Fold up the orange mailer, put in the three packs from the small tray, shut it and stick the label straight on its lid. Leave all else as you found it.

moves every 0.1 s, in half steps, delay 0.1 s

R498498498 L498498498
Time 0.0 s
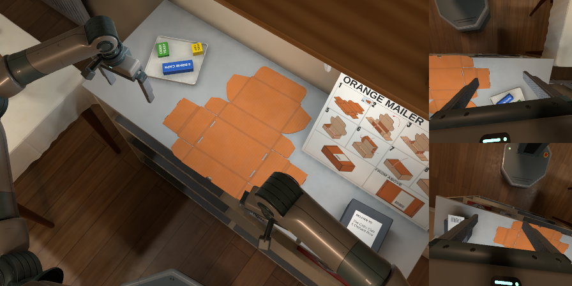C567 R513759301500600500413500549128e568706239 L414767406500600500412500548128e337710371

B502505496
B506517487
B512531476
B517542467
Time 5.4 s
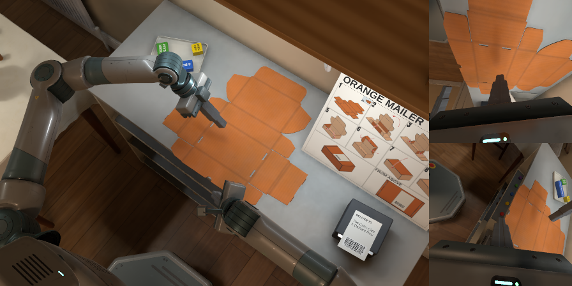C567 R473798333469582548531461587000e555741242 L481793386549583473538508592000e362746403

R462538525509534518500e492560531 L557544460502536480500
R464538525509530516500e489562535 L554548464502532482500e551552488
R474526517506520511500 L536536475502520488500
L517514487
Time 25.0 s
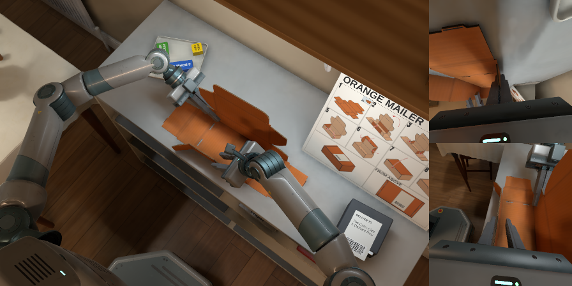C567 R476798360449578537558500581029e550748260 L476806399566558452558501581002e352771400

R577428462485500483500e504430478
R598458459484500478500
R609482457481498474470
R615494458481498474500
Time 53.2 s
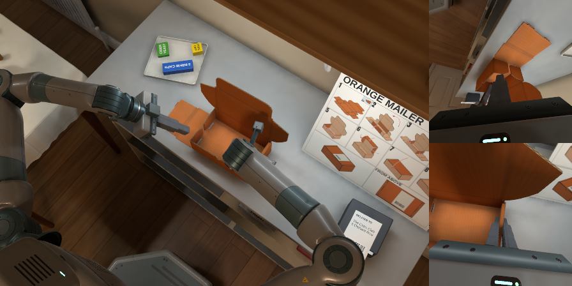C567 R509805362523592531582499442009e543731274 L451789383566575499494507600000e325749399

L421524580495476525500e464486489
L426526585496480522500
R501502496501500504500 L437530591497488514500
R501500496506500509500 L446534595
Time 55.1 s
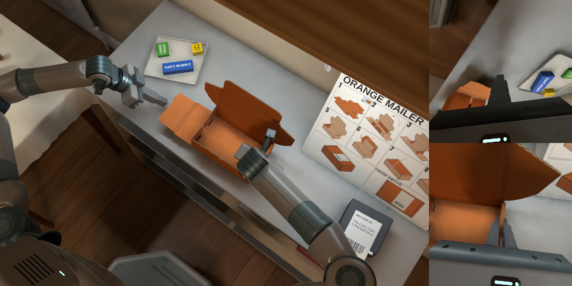C567 R510805362511591539581515443009e548735264 L431803414553585505478508597000e312750395

L498502500503500496500
L498506500503500495500
L510508490
R498498498500500500500 L527502477
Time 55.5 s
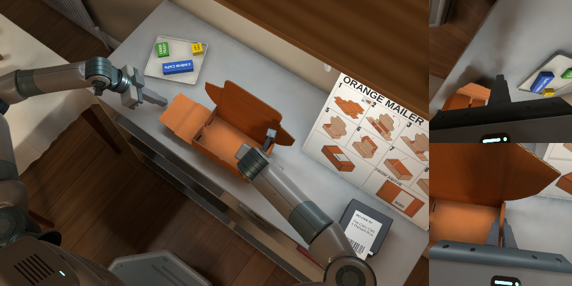C567 R510805362511591539581515443009e548735264 L431804414554584506478507597000e311751394

R498500498497500495500 L541480469499494504500
R498500498493500493500 L545458468500486512510e568474526
R498502500489500485500 L545442470496476518507e585458531
R491504502487500483500e471480555 L552440466494468519523
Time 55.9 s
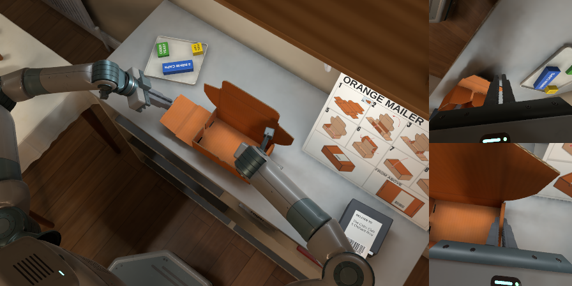C567 R511805361515592536581509442009e548734266 L437800410551586508473507596009e317750397

R491504504490500488500 L558442465496462522500
R491504502493498495500 L568436459498462520540
R496504499496498497500 L576446446502462519540
R499504496 L580460437503464517533
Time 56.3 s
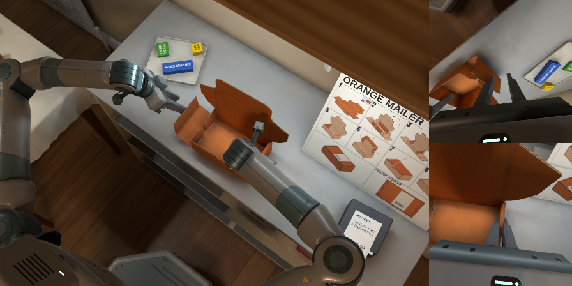C567 R509805362523592530582499442009e543730274 L448790404537592516451505587049e336740402

L578474438502466513500
L571490443498470510500
L561520459494474509500
L554550476492476511500
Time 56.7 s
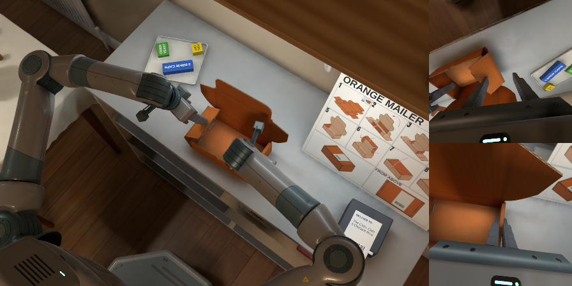C567 R509805362523592530582499442009e543730274 L463787393524594522433500574070e365733402

L540570496492476511500
L525574505492476509490e550534494
L508568512495476507500e531532496
L498558512497478504482e519530498
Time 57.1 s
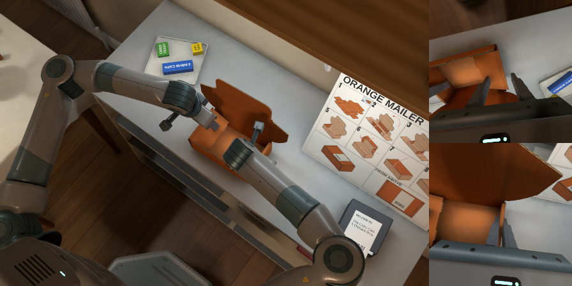C567 R509805362523592530581499442009e543730274 L468797392516597520424499565060e375737401

L496544507500484502500e513526498
L497526504502492500494e506516499
L496510501e500504500
L493500503e496502501
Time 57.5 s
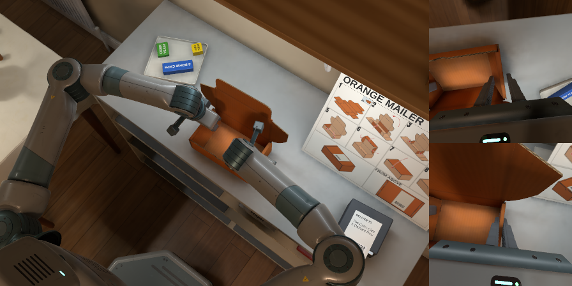C567 R509805362523592530581499442009e543730274 L468805394513597521418499558036e377741400

L493496503
hold
hold
L496498501500500500471
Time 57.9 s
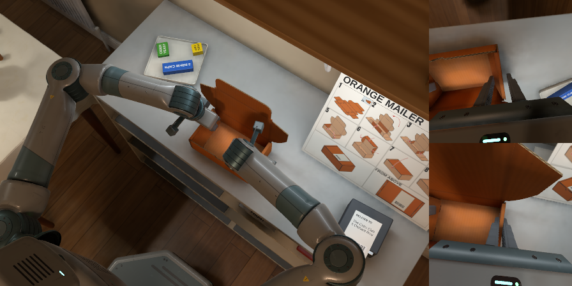C567 R509805362523592531582499442009e543730274 L467805394513597521418499558036e376741401

hold
L493498505
hold
hold
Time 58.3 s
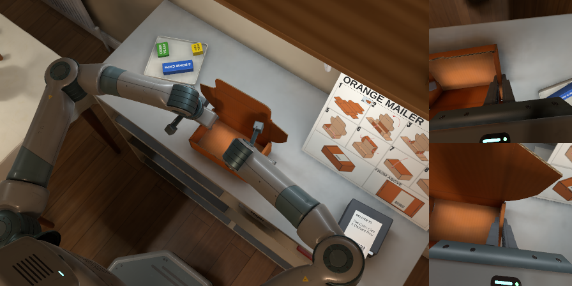C567 R509805362523592531582499442009e543730274 L467804394514597520418500558009e375741401

L498500500
L498500500502500502497
L498502500
L498504500
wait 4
R500498498500500500500
hold
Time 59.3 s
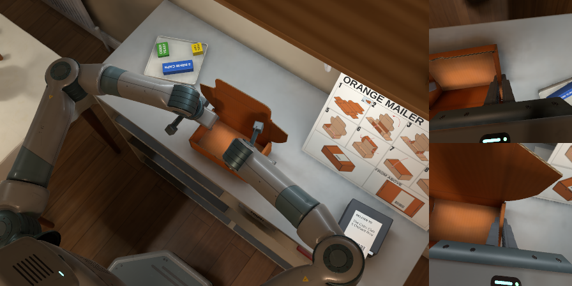C567 R509805362523592531582499442009e543730274 L467804394513597520418499558008e376741401

hold
hold
R500498498500500500525
hold
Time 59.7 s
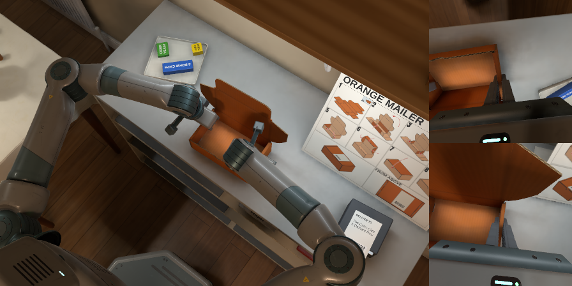C567 R509805362522592531582500442011e543730274 L467804394513597520418499558008e376741401

hold
R498500500
R497486495500494498500
R492452488506484499500
R484416478513472498500
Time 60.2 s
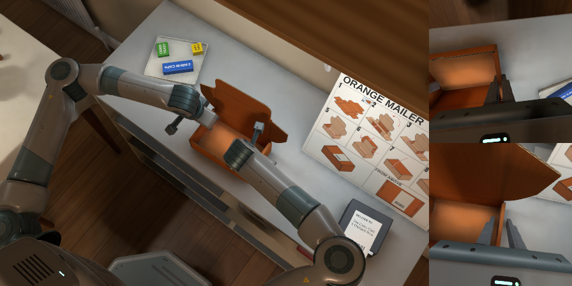C567 R509804362522592531583499444034e544729272 L467804394513597520418499558008e376741401

R475396474516466499500
R467404479518464500500e521464437
R464434487518464502500
R465464493518462502500
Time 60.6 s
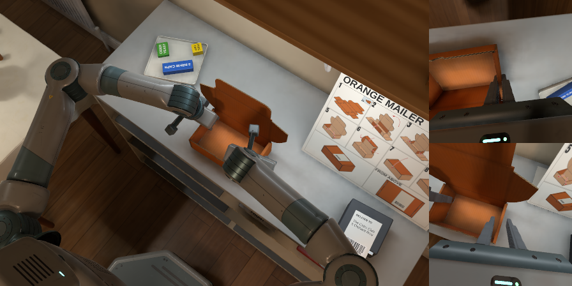C567 R505789359516589543591503459034e547723263 L467804394513597521418499558008e376741401

R464482497518462502500
R464492499520462500500
R461496500520462500500
R461498500520462502466
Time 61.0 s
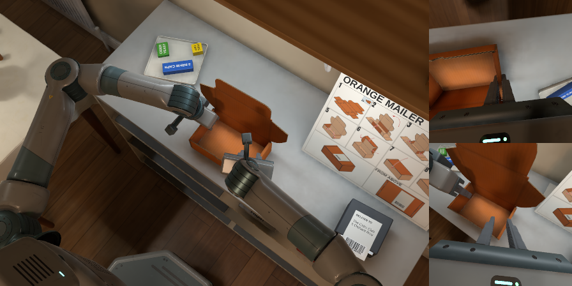C567 R499784358504583555598507482034e550725255 L467804394513597521418499558008e376741401

R463496501520462502500
R463498501520462502500e513530464
R463498501520462500500e510528469
R461498500520460500500e507524473
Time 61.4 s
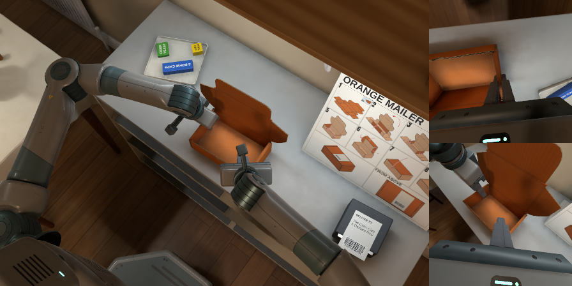C567 R493784358490576565599508507000e553731249 L467804394513597521418499558008e375741401

R463498503520460502500
R462498505520462502500
R462500505518462502500
R462500507518462500500
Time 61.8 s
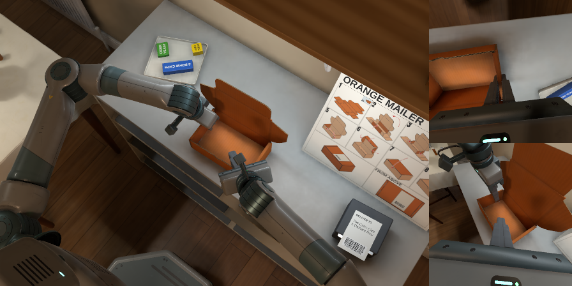C567 R486784359473567569595506531000e554735244 L467804394513597521418499558008e376741401

R462500509520462500500
R458500514522470502500
R442502523523488507500e498558522 Le506504499
R428504534524506511500e490596541
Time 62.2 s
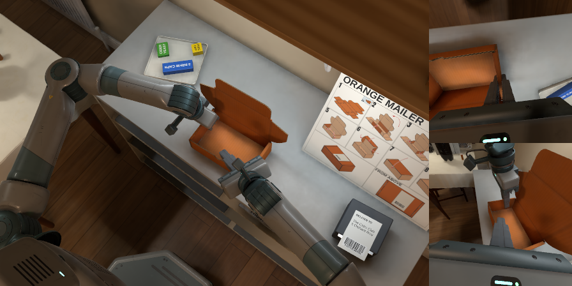C567 R479784360457559569585501552000e555740243 L467804394513597521418499558008e376741401

R420506545527516516500e479632553
R420506555529520516500
R425512567525520515500
R431518578520516512500
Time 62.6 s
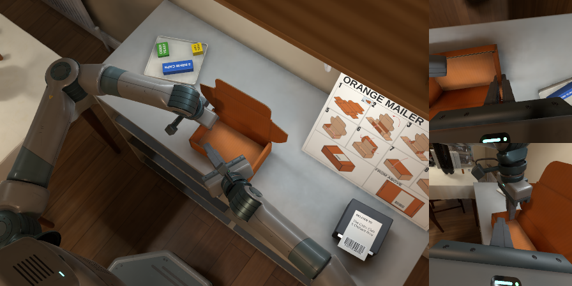C567 R466786368458544579588499548000e552759252 L467804394513597521418499558008e376741401

R450522565e451588563
R471524541e470548537
R491522516e485524513 L498508500
R497524505502502500500e492522500 L500512498
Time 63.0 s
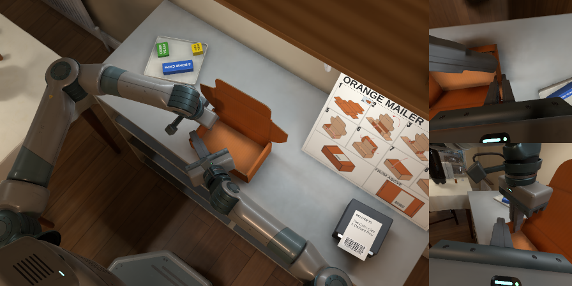C567 R457789379461535585591500542000e543777264 L467804394513597520419499558008e376741401

R498524502 L500518498
R498532502 L500522498
R500540500
R500546500 L498522500500500502505
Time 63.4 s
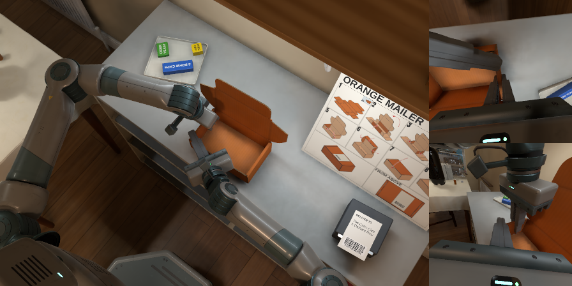C567 R456791380461532587591499541000e542781263 L467804394513597521418499558009e376741401

R500548502
hold
R500548502
hold
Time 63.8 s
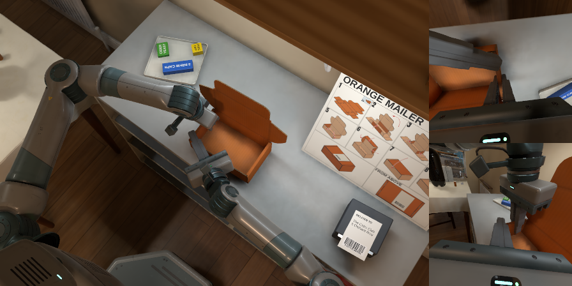C567 R456791380461529587591499541000e541784262 L467805394514597521418499558009e376742401

hold
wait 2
L500502502500500500500
hold
hold
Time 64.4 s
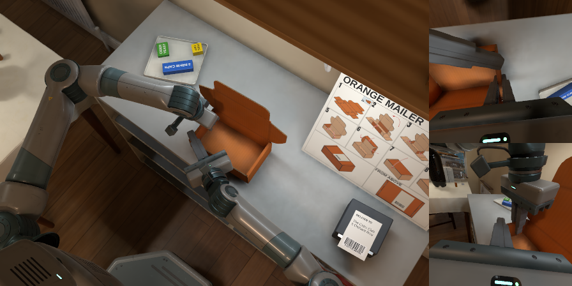C567 R455791380460528587591499542000e541785262 L467805394514597521418499558009e376742401

hold
L500500500
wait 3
R509514498 L500500500500500500525
R514484491 L498496500
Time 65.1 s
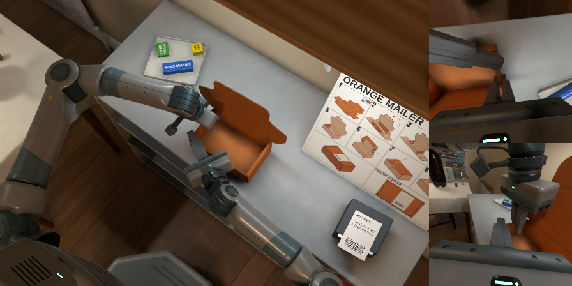C567 R455791380460528587591499542000e541785262 L467805394514597521418499558009e376742401

R529464465485500495500e535420487 L495468495500500502500
R545448438487496491500e552396455 L489434485
R568454428482490486500e560358437 L480404488502506500500
R586470438477484481500e555330431 L471404500500514500500
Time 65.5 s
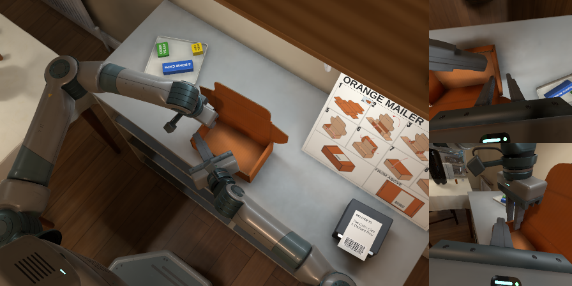C567 R461786374461536585591499542000e546774260 L466798393513597520419499558034e376739401

R597482456474480478500e541326437 L459428533500524500500
R598488469472480478500 L447462561498532500500
R600488471472480478500e512396462 L441488582498536498500e445504507
R602486470472480476540e506442469 L438502594500540498520
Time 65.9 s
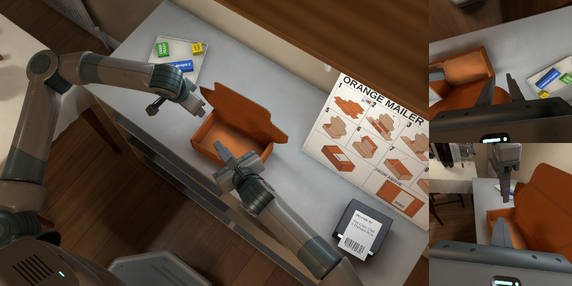C567 R478783366458554573585495553000e554746248 L459786400516597518429499570034e367732402

R606486462470478476540e502464480 L439510598500542498500
R604484458470476476540 L441514600500542498500
R604482458470476478518 L445514603502542498500
R605482456470478478500 L448512606502544498500
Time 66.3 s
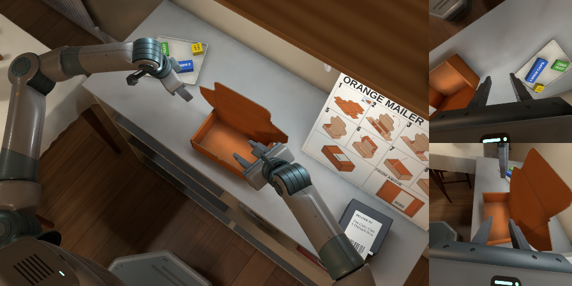C567 R497780360458571556576494564055e555737242 L449788418521597513449500586054e352736403

R607482454470478476500 L452510607502544498500
R607482454470478476500 L454506609502542498500
R604486460468478475500e487460536 L458510606500542498500e500508502
R595490464468478475500e484460548 L463518601500540500500
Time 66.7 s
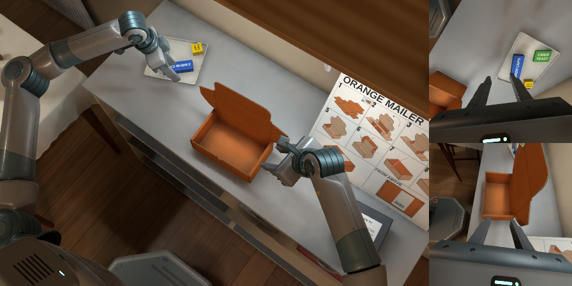C567 R519776351463586534564497576055e554729244 L439790440525597506477500597054e345740403

R568492475476484479500e485468542 L475518574500532500500
R536496485e491482525 L488510538
L496502509
hold
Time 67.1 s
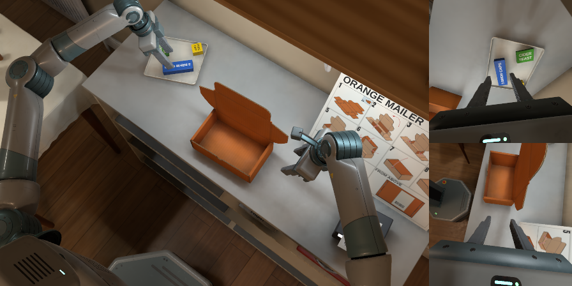C567 R528776348469592523559500581055e552725248 L436793450526597501491501600054e347740403

R500500498
hold
hold
hold
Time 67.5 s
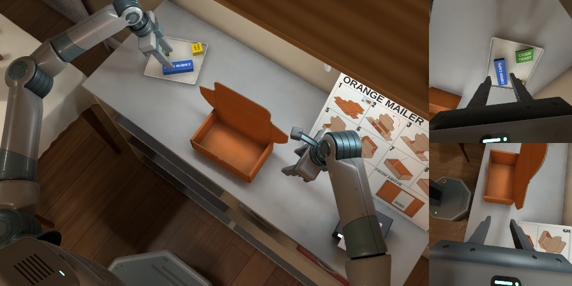C567 R528776348470593522559500581055e552725248 L436793450526597502491500600054e347740403

R500502500 L498500498
hold
L498500500
hold
hold
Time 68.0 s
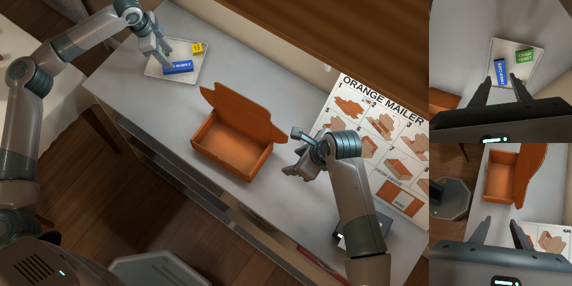C567 R528776348470593522559500581055e552725249 L436793450526597502491500600054e347740403

hold
L508520500
L516544501
L520564502500502500500
L518566502
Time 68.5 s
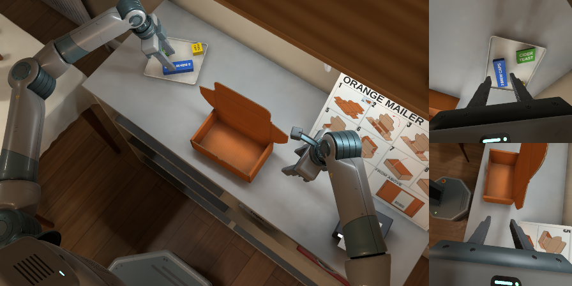C567 R528776348470593522559500581055e552725249 L438798450526597502491501600054e348742403

L514552501
L508534500
hold
R498498498 L500504498
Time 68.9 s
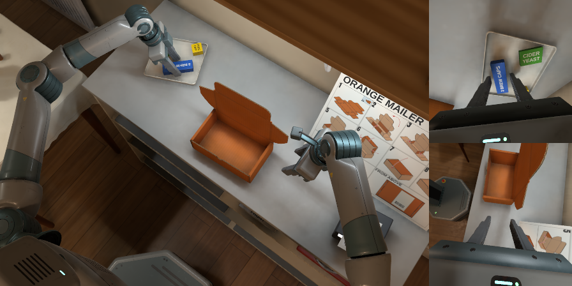C567 R528776348470593522559500581055e552725249 L440807451526597502492501600054e351747403

hold
L498498498502500500473
L498498498
hold
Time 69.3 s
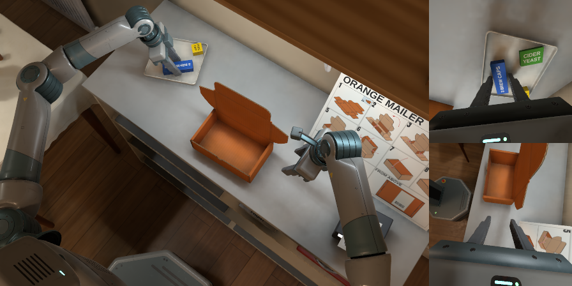C567 R528776348470593522559500581055e552725249 L440808451526597502492500600035e351748403

hold
hold
hold
L498498498500500500490
hold
L498496498
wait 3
L498498498
hold
hold
L499456496500498498500
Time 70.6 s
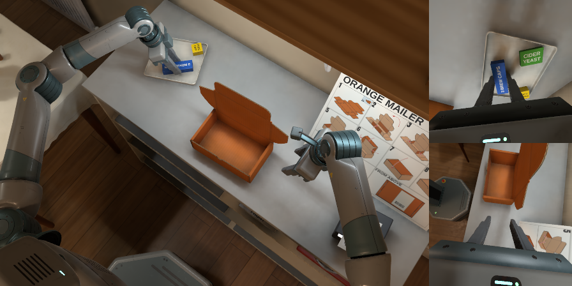C567 R528776348470593522559500581055e552725249 L440807450525597502492500600033e351748403

Re499500506 L497420485500494498500e500460500
L493406456500488500500
L490426420500482500500
L489450394498476500500
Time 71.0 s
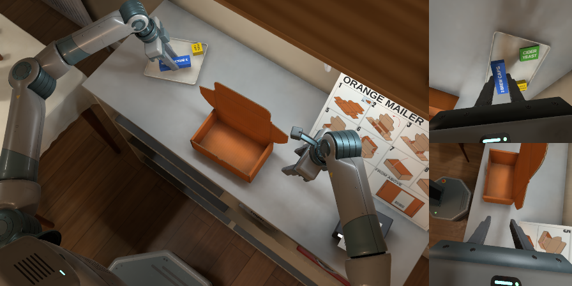C567 R528776348470593522559500581055e552725249 L439796446526597504487499599033e348742403

L491466384498474500500
L497474381498474500500
L506480379498474498500
L514482378498474498500e498488500
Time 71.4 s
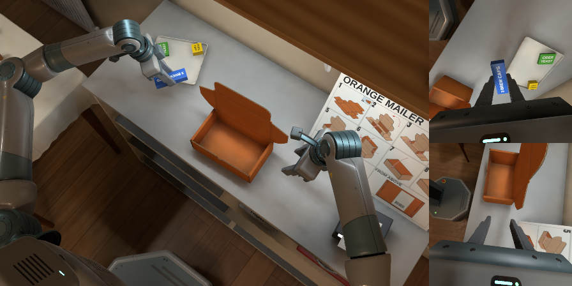C567 R528776348470593522559500581055e552725249 L438789426526596509471499596033e340739402

L522484380498472498500e516480501
L534484382498472498500
L547486387498470498500
L560488394498472500500
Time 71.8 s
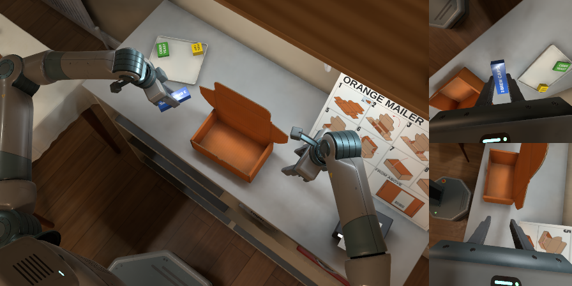C567 R528776348470593522559500581055e552725249 L443787405525596514454499589033e341736402

L569488400498472500500
L578488408498472500500
L584488415498474498500
L591490422498476500500e628478483
